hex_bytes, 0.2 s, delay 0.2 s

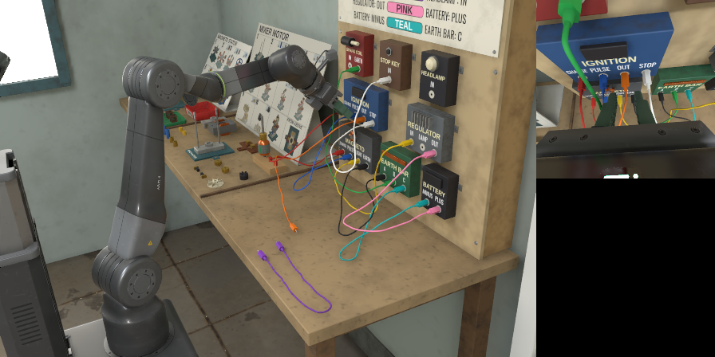R 177 479 1434, 64 70 30, 42 0 -91, 26. Base. Camera 1541, -3 42 91, 100 6 0

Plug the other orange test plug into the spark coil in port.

60B81766C7777648ADC29800800800
